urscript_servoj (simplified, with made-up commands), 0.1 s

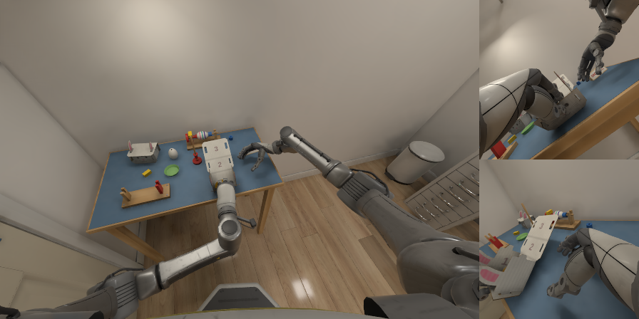R joints 44 28 -39 63 103 -56 -7, 683 -59 52, -44 65 -62, 84 55 -1, 79, tips 11 3 134, 25 98 135, 6 98 135, -12 99 132. L joints 13 17 -65 95 -63 -73 90, 545 32 49, 67 11 -73, -73 -6 -68, 0, tips 18 -44 134, 25 -58 135, 7 -56 135, -12 -55 131. Torso joints 757. Base. Head -2 48. Camera 134 -4 693, 66 -3 -75, -4 -100 0
right: servoj([0.7712, 0.4805, -0.6763, 1.0934, 1.7995, -0.9700, -0.1174])
right: rq_move(61)
right: set_thumb([0.011, 0.003, 0.134])
right: set_index([0.025, 0.098, 0.135])
right: set_middle([0.006, 0.098, 0.135])
right: set_ring([-0.012, 0.099, 0.132])
left: servoj([0.2238, 0.2880, -1.1287, 1.6501, -1.1005, -1.2735, 1.5740])
left: rq_move(255)
left: set_thumb([0.018, -0.044, 0.134])
left: set_index([0.025, -0.058, 0.135])
left: set_middle([0.007, -0.056, 0.135])
left: set_ring([-0.012, -0.055, 0.131])
set_torso([0.757])
set_base([0.000, 0.000, 0.0000])
set_head([-0.0404, 0.8424])

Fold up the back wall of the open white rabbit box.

right: servoj([0.7688, 0.4658, -0.6891, 1.1147, 1.7826, -0.9530, -0.0898])
right: rq_move(60)
right: set_thumb([0.011, 0.004, 0.134])
left: servoj([0.2238, 0.2942, -1.1403, 1.6314, -1.1421, -1.2665, 1.6123])
left: set_thumb([0.019, -0.063, 0.126])
left: set_index([0.023, -0.047, 0.131])
left: set_middle([0.006, -0.049, 0.132])
left: set_ring([-0.011, -0.054, 0.131])
set_base([0.000, 0.000, 0.0001])
